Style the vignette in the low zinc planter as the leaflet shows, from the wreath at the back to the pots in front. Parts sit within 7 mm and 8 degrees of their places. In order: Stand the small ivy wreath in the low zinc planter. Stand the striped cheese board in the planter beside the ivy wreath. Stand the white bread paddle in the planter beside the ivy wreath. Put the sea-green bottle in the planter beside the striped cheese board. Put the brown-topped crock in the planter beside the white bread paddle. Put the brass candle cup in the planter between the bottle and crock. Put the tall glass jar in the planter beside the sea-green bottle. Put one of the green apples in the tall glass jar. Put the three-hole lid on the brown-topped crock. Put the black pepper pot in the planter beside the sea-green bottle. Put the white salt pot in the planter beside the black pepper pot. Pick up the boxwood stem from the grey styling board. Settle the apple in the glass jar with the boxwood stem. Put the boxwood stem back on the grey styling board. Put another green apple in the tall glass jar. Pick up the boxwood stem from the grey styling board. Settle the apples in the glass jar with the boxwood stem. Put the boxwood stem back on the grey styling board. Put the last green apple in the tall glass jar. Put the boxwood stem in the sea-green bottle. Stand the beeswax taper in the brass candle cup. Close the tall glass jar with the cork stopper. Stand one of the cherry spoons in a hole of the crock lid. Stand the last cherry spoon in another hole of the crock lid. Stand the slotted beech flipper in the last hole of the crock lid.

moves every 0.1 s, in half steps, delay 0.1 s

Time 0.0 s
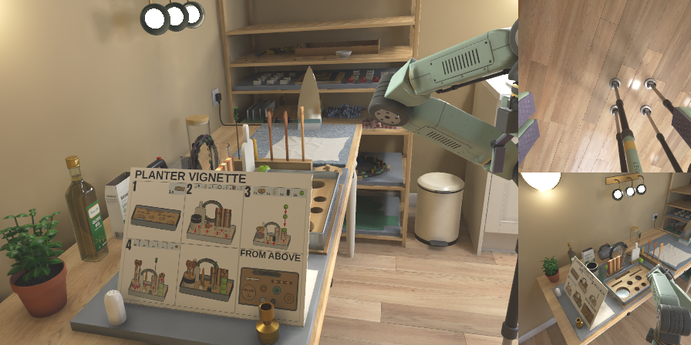C522 R606580418500600500492500600120e574557493

hold
R500494500
R500480500e500482500
R500464500e500464500
R500456500e500454500
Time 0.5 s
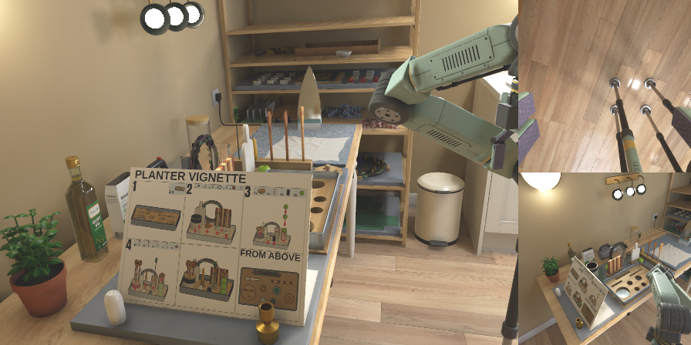C522 R606577418500600500492500600120e574556493

R500462500e499460502
R500474500e499472502
hold
hold
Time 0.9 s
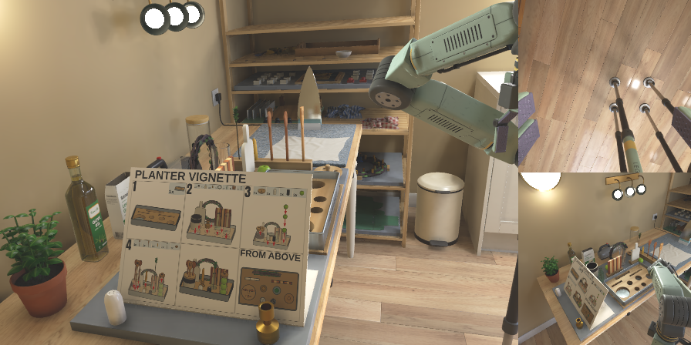C522 R606570418500600500492500600120e574548493

hold
hold
hold
B502502498
B505506493
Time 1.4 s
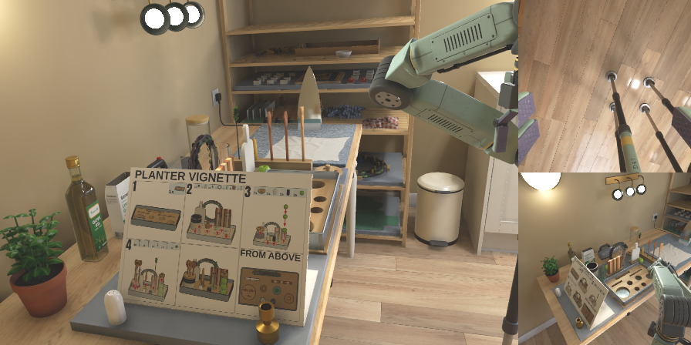C522 R606570418500600500492500600120e574548493

B510511487
B515515481
B520520476
B524524471
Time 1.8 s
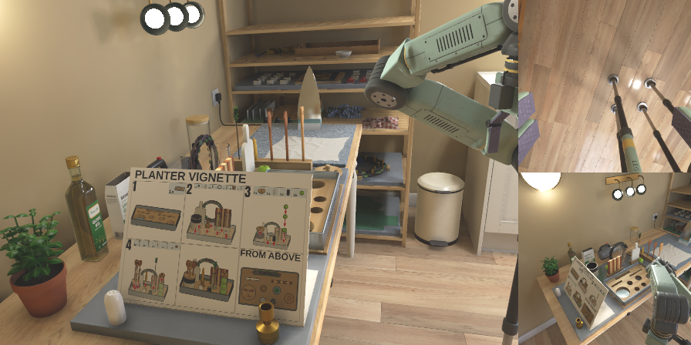C522 R600570417500600500496500600120e571548493

B528528466
B532532460
R498502499 B535534457
B537536455
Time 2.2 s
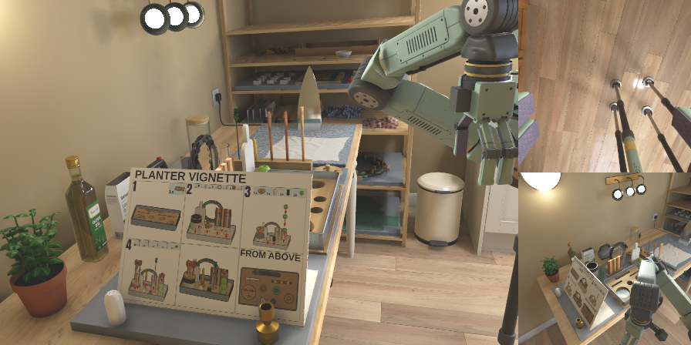C522 R583570416500600500506500600120e562548495

B539539452
B542541449
B543542447
B544542447
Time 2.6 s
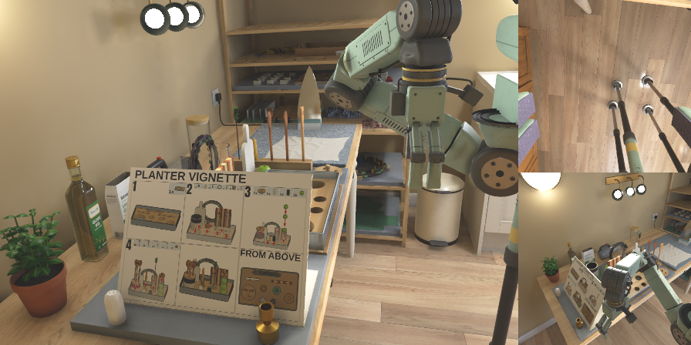C522 R559570417500600500520500598120e549548498

B543541447
B543541448
B542541449
B541540451
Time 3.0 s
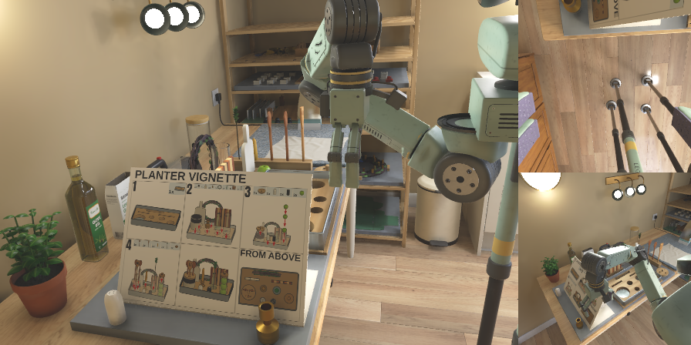C522 R533570423500600500535500594120e535548505

B539538452
B536535456
B532531461
B529529464
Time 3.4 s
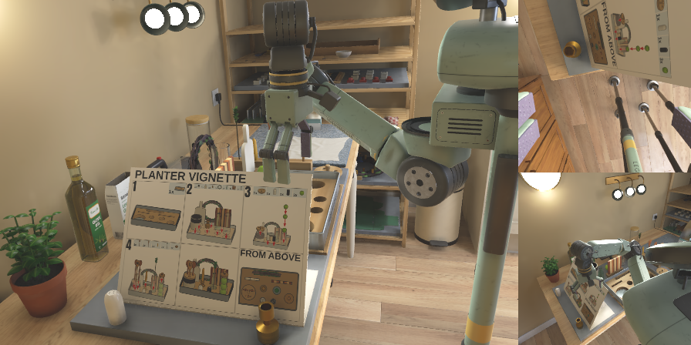C522 R510570432500600500547500588120e524548512

B524525469
B520521474
B516516480
B512512485
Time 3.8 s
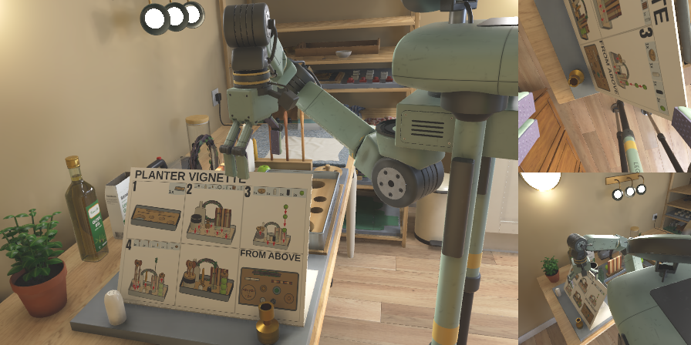C522 R495570439500600500556500583120e517548518

B507507492
hold
hold
hold
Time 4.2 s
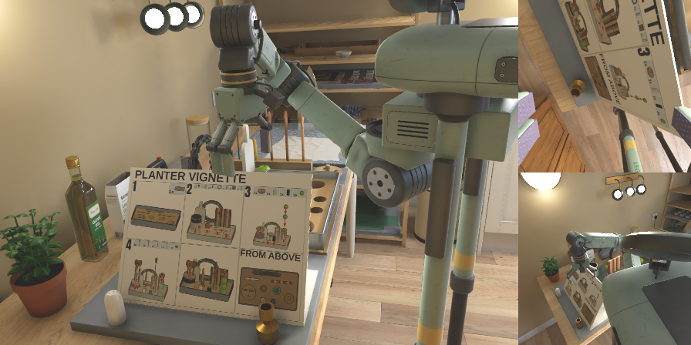C522 R491570442500600500558500581120e515548520

hold
hold
R498500511500500500460
R493502524500500500460
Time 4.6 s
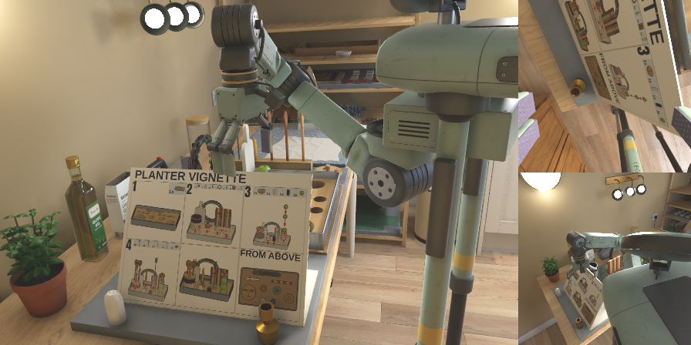C522 R491570442500600500558500582120e515548520

R486502546500504500460e527510528
R480504566502508501460e553498540
R476504587504514505460e562502544
R473506599506522506460e572498543
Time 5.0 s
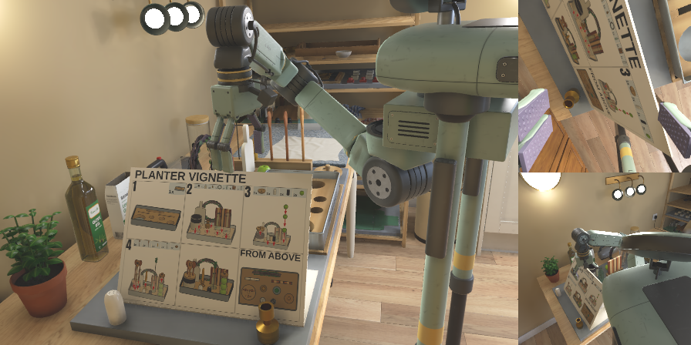C522 R488571453499600501561500579096e521549525

R469506604506526506468e578492537
R470504607506528506500e570496532
R470504607507528507500
R469508609508530506500e556496518
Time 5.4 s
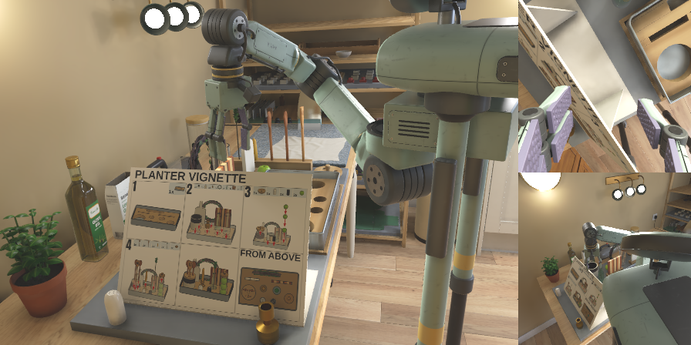C522 R482572475495600504575500566060e536549534

R468508606508530506500e559480508
R469504604510528507500
R471504606510528507500
R468508606509528504500
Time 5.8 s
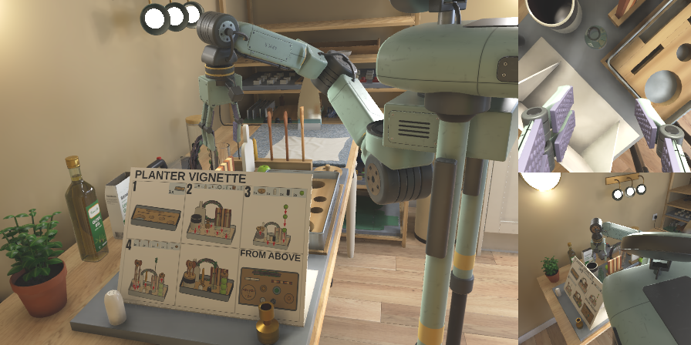C522 R475573498493599511587500549060e547548537

R468508606509530504500
R468506606509530504500
R470506607511528505500
R469506604512528503500
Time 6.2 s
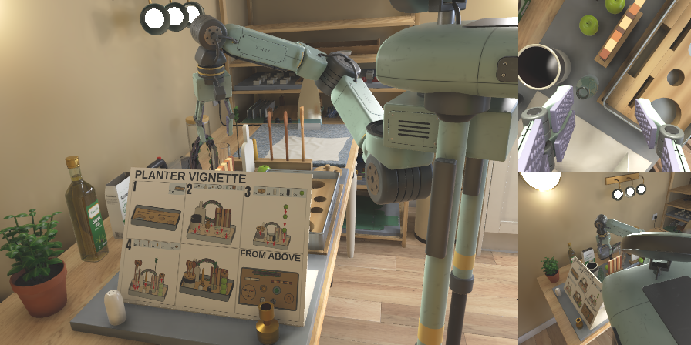C522 R468575520494598518596500529060e550549538

R468506606511528502500
R468504606511528502500
R469504604511528502500
R469504604511530502500
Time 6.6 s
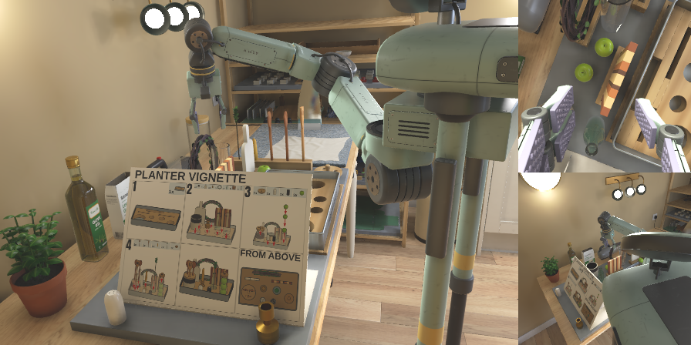C522 R462576543498597526600500509060e548549538

R467506605512528501500
R468508606512528501500
R468510603512528501500
R467512605512528501500
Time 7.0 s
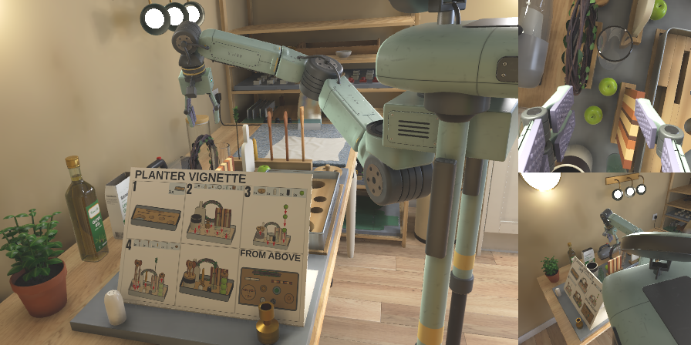C522 R456578565505595531599499488060e539549535

R468516596510522499500
R473520581507514500500
R480524563507508500500
R484526547
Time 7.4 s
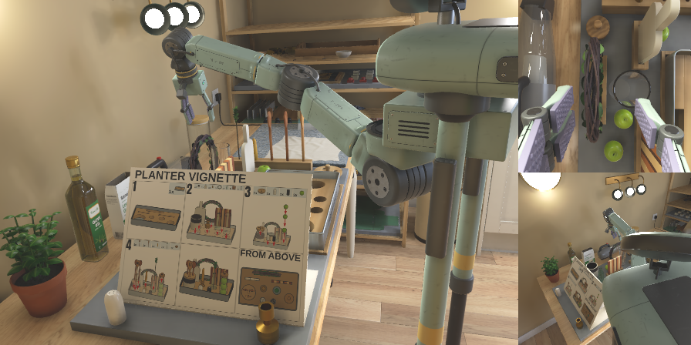C522 R450581585510593534596499473060e523553529

R487524527
R491518511
R496508502
hold
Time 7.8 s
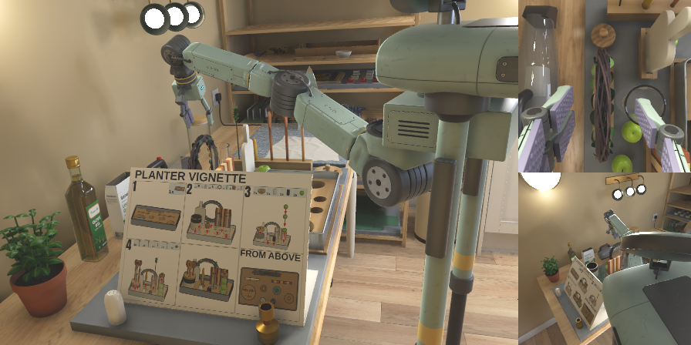C522 R448586590510593536596500473060e518556527

hold
hold
R498500499
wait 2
R498510499
R497522501
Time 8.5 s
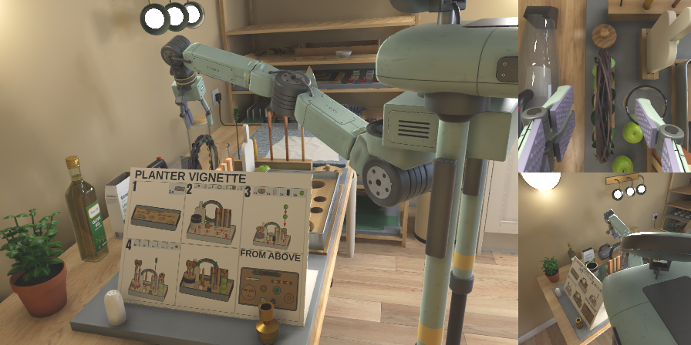C522 R448586590510593536596500473060e518557527

R497538501
R499550502
R500550500
R500546500499500502500
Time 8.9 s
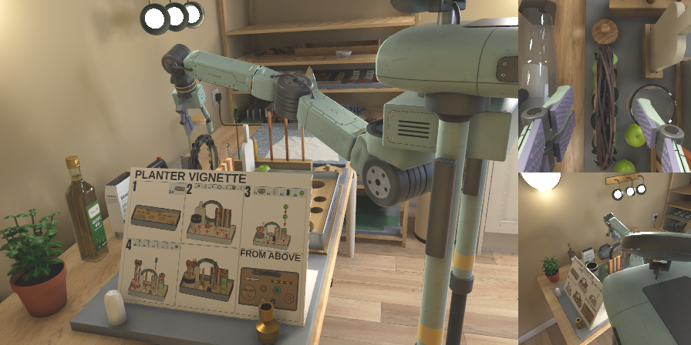C522 R448593590510593536596500473060e521560530

R500534500
R500520500
hold
R500504500
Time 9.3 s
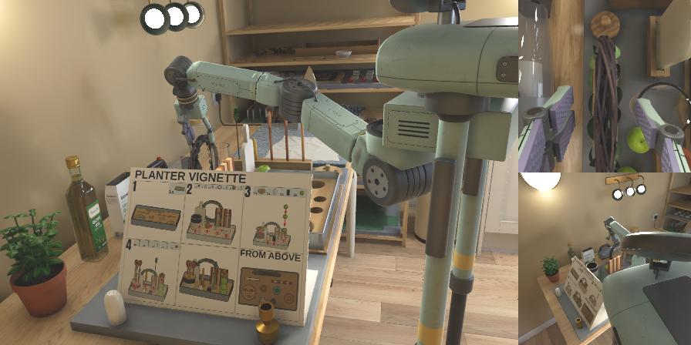C522 R448600590510593536596501473060e523563533

hold
R500500500500500500460
R500500500500500500460
R500500500500500500460
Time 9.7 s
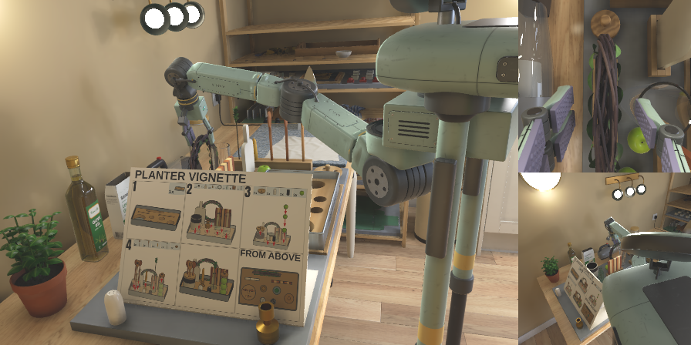C522 R448601590510593536596501473058e523563534

R500500500500500500460
R500500500500500500462
hold
hold
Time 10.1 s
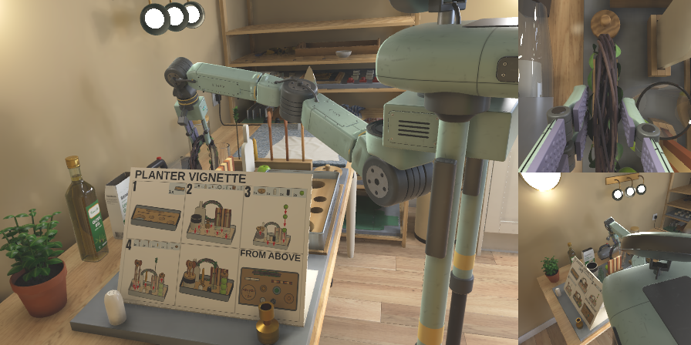C522 R448601590510593536596501473026e523563534

hold
hold
hold
hold
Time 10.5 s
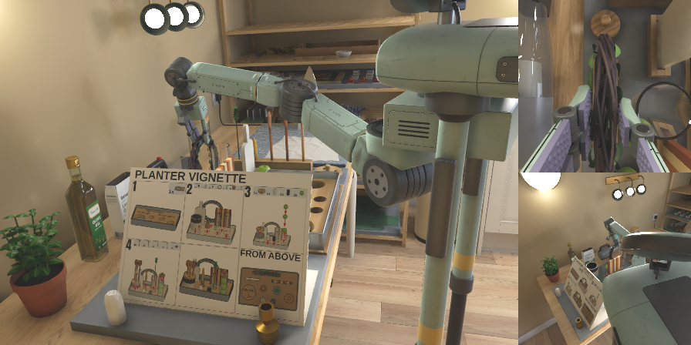C522 R448601590510593536596501473023e523563534

hold
hold
hold
R500488500
R500476500
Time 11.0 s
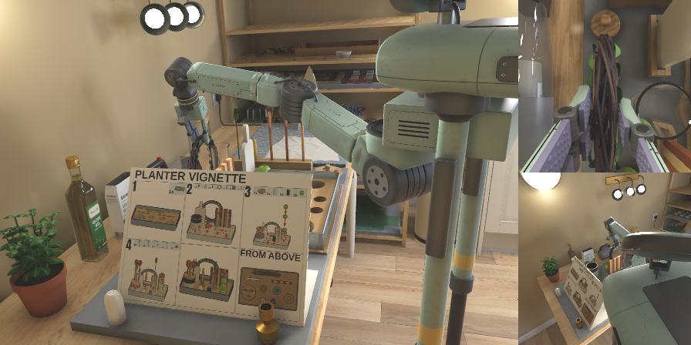C522 R448601590510593536596501473023e523563534

R499462497
R499452497
R500438500
R500430500501500503500
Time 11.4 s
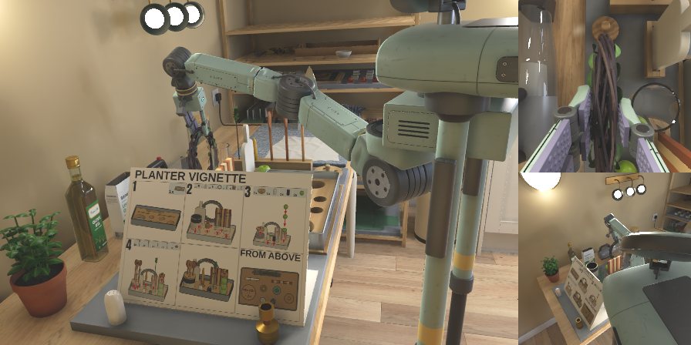C522 R448592590510593536596501473023e521560531

R502414497501498506500
R507402493501496510500
R512396486502494516500
R518398481501494520500
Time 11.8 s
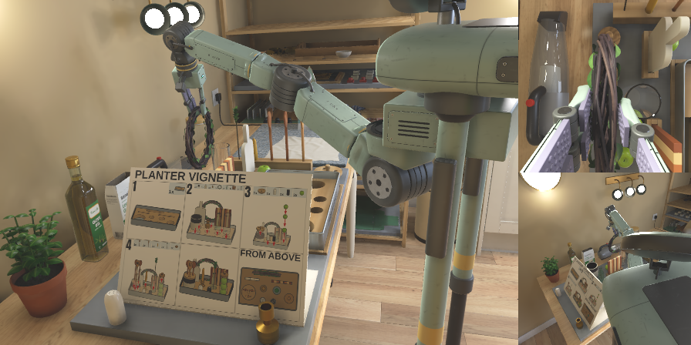C522 R448574588504593536597506475023e518552525

R525412473501494520500
R531430463500494519500
R541450453501494517500
R551462445500494514500
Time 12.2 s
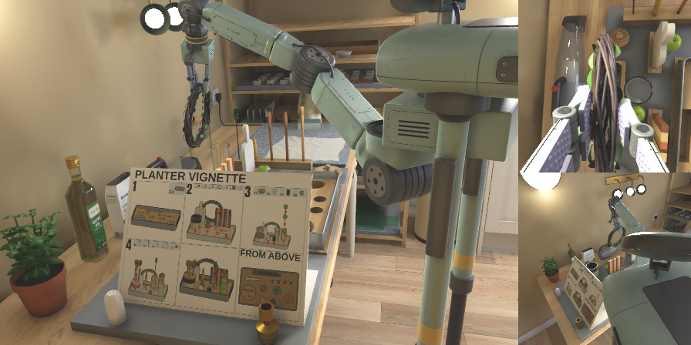C522 R454556582489592537596520479023e532543528

R557468439499496512500e597488523
R557472439497498508500
R557482442
R558490445
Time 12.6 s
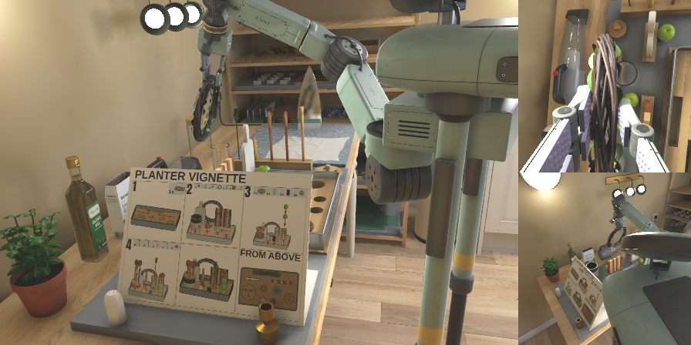C522 R466549570480591537594528482023e553539533

R562502438497502493500
R565512435498504489500
R561522437497504486500
R554532444497506483500
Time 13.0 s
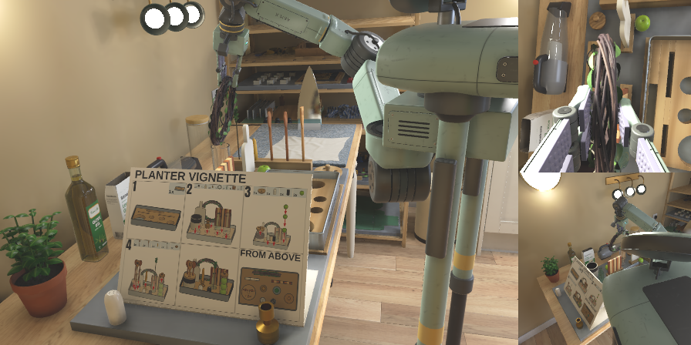C522 R479550557485591538595524481023e566537533

R545554453496506481500
R538574460497508479500
R528588473497508479500
R519594482498506482500
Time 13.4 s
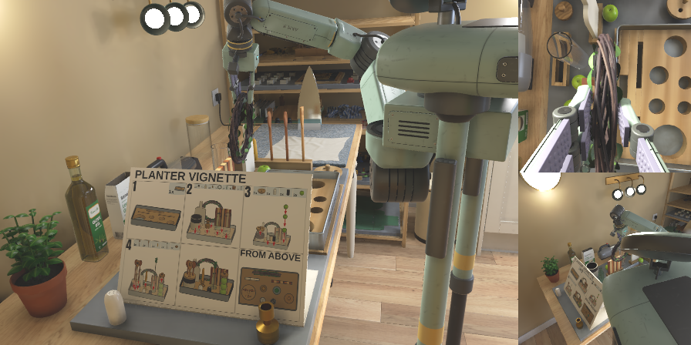C522 R488562547499593537596511476023e572538534

R512590489497504486500
R507578493498504489500
R505560496
R502548497
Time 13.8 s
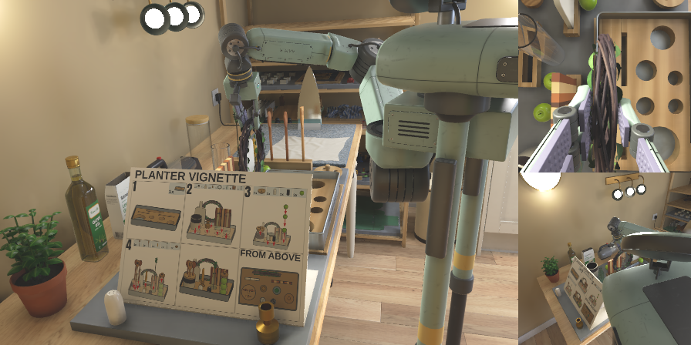C522 R490580545509593536596501473023e572542536

R501532498500500500500
R500520500
hold
R500502500
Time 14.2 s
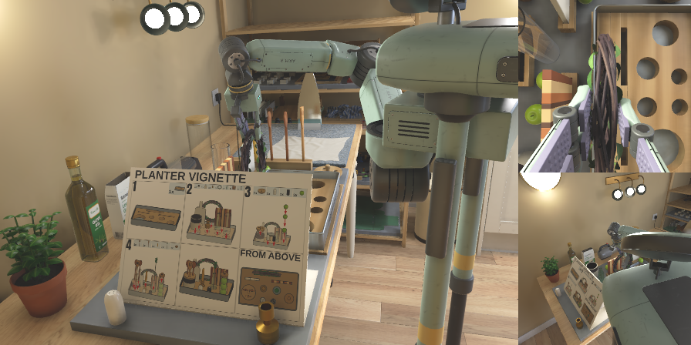C522 R491587545510593536596500473023e572545538

hold
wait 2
R500506500
R500516500
R500526500
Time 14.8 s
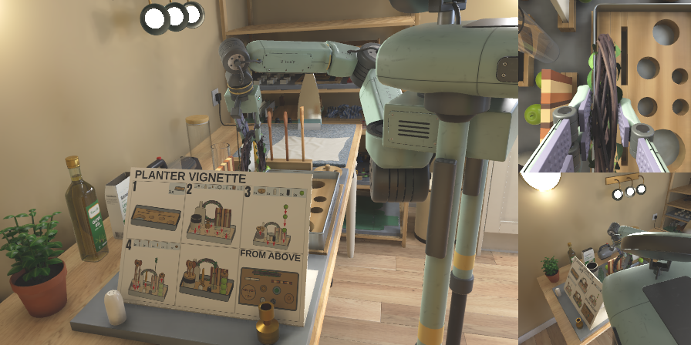C522 R491587545510593536596501473023e572545538

R500532500
R502532501
R502532501
R500532500
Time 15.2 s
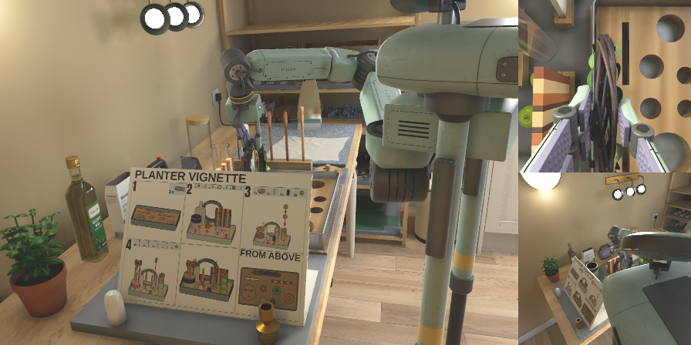C522 R491594545510593536596501473023e573547540

R500530500
R500522500
R500514500
R500506500
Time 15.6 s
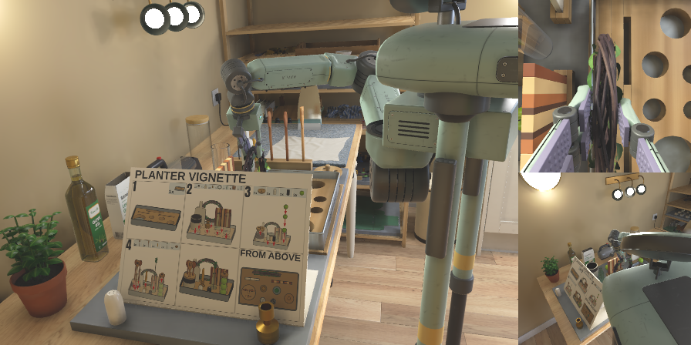C522 R491600545510593536596501473023e573550541

hold
hold
R498502499500500500523
hold
hold
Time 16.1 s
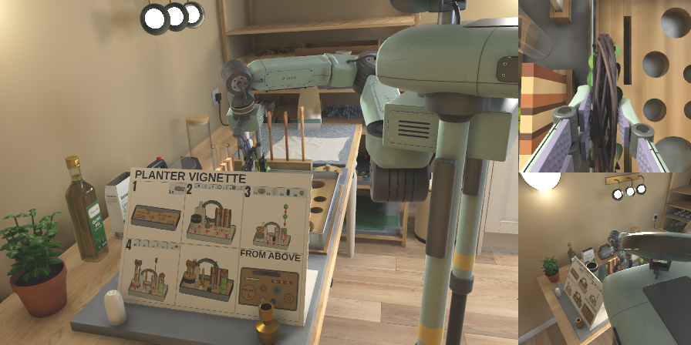C522 R491600545510593536596501473024e573550541

hold
hold
hold
hold
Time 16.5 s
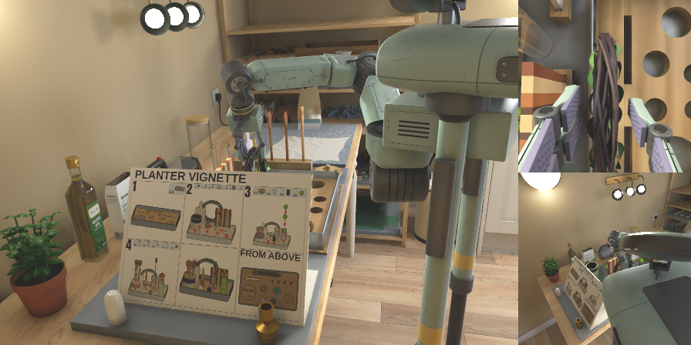C522 R490600545510593536596501473046e573550541

hold
R502490501
R500476500
R500454500
R500438500
R500432500498500499500
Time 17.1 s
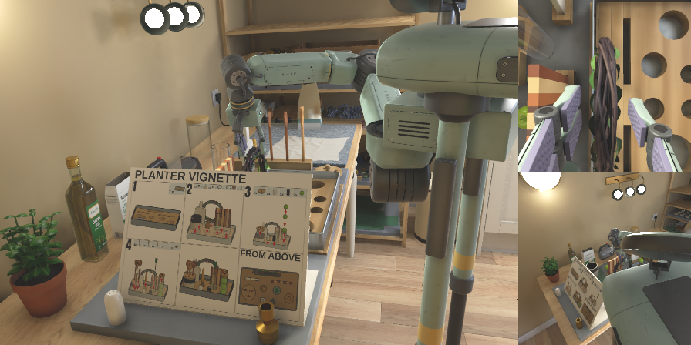C522 R490595545509593536596501473046e573548540

R496436499496500499494
R487450501492500502500
R479470503489500502500
R466496504485500504500
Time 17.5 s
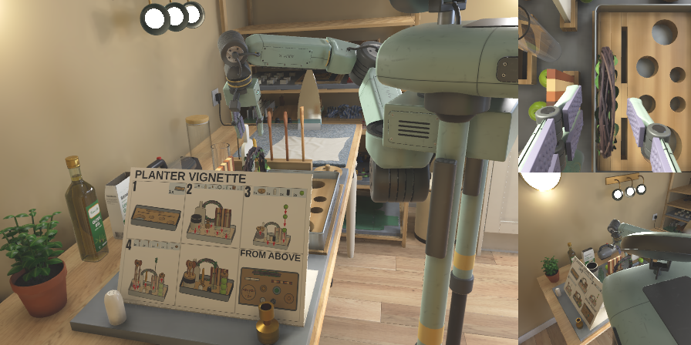C522 R489582545509594533596500473041e571544538

R452516507482500505500
R440534508478500507500
R435544507476500508500
R441552506473500508500
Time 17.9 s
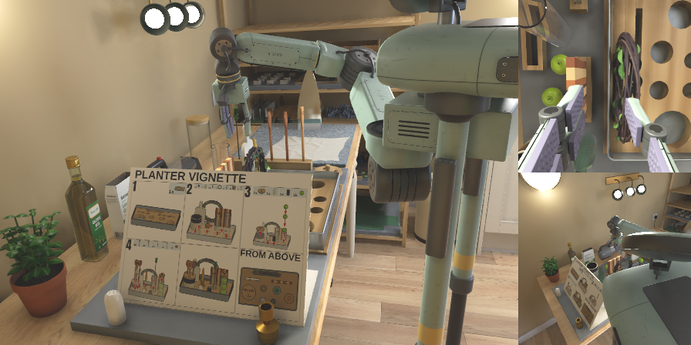C522 R480584546506598520596500473040e563548540

R448556506475500510500
R466552504481500507500
R482546502488500504500
R493534500
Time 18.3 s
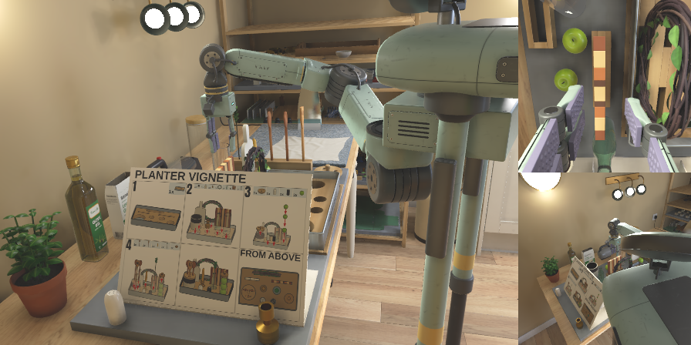C522 R469595547501600502596500473040e556558543

R498522499
hold
hold
hold
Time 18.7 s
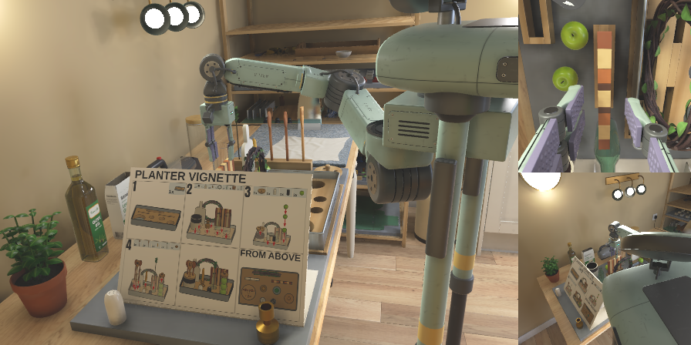C522 R468601547500600500596500473040e556561545

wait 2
R499510502
R501520503
R502536501499500502500
R500546500
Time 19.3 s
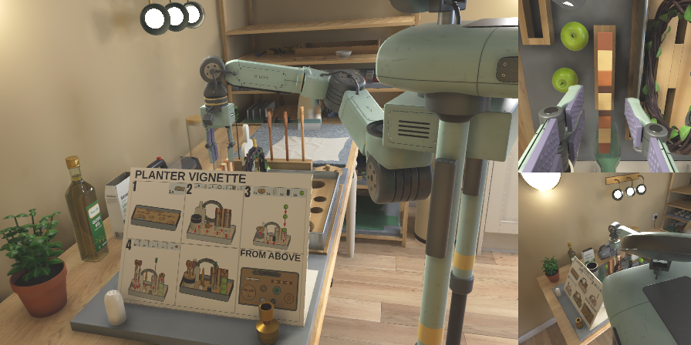C522 R468603547500600500596500473040e556562545

R500550500
R500544500
R500530500
R500518500
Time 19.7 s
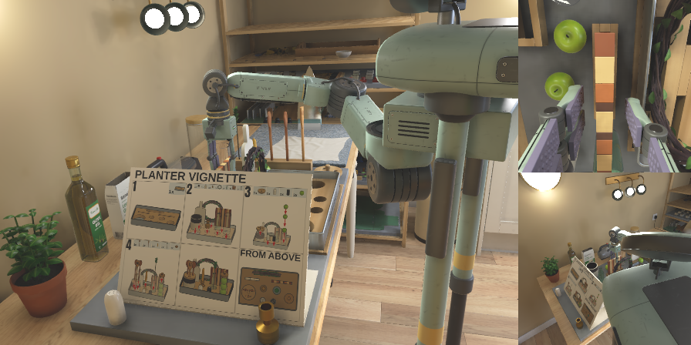C522 R468612548500600500596500473040e558567547

R500508500
R500504500
hold
R500500500500500500460
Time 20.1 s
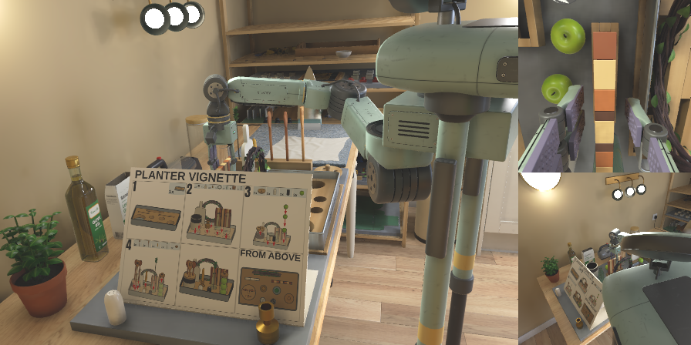C522 R468615547499600500596500473040e558568547

hold
hold
hold
hold
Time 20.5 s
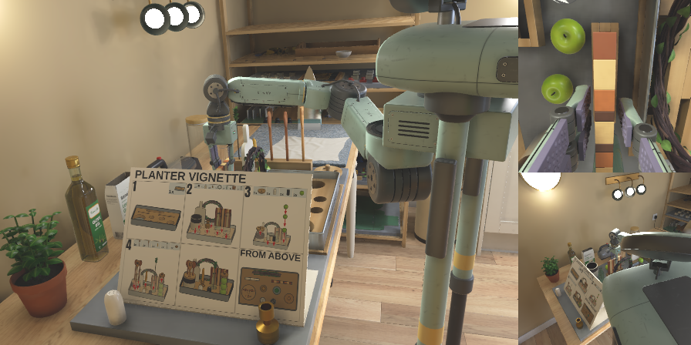C522 R468615547499600500596500473023e558568547

hold
hold
hold
hold
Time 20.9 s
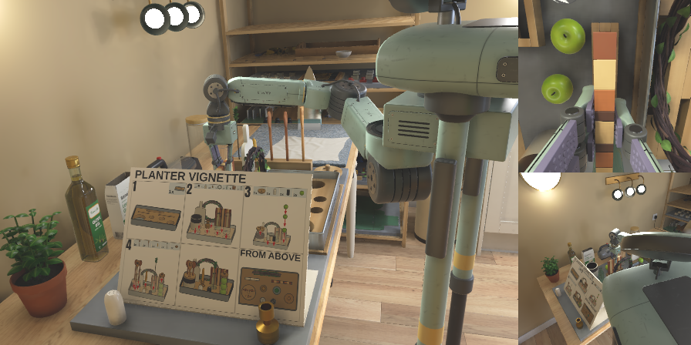C522 R468615547499600500596500473014e558568547

hold
hold
hold
R500488500
R500476500
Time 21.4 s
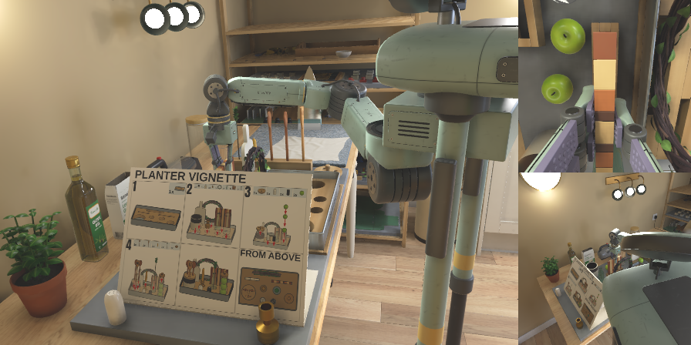C522 R468615547499600500596500473013e558568547

R500458500
R500444500
R502428501502498501500
R502418501504494501500
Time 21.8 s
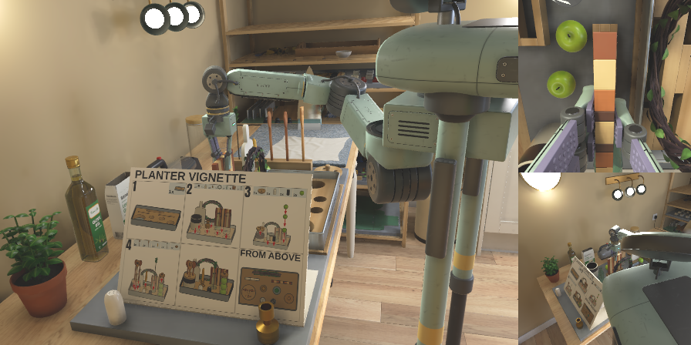C522 R468607548499600500596500473013e557564546

R504404505508488503500
R506394509511482505500
R512390515513476506500
R516392523514472507500
